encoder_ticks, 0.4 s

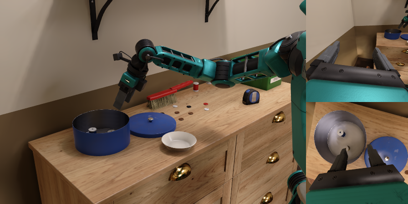R joints 47 48 -30 90 -136 91 36, 566 -394 140, 42 -14 -89, -32 -95 0, 57. L joints -20 14 72 137 -71 80 -56, 286 370 275, 88 -46 -7, -46 -84 -28, 94. Torso joints 189. Camera 387 637 557, 6 -93 -37, -100 -6 -1
2577,2599,1709,3073,500,3083,2459,57,1821,2205,2869,3608,1236,2960,1410,94,189

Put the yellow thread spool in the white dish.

2651,2510,1657,2980,478,3058,2400,60,1821,2205,2869,3608,1236,2960,1410,94,189
